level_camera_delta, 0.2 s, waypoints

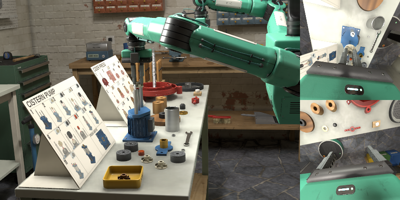R 250 200 2112, 0 100 0, 18 0 98, 110. L -58 290 1594, 0 100 0, 98 0 -18, 17. Base. Camera 521, -1 23 97, 100 4 0

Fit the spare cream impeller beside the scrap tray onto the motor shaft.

R500500500500500500500 L499510500499500499483 B500500500
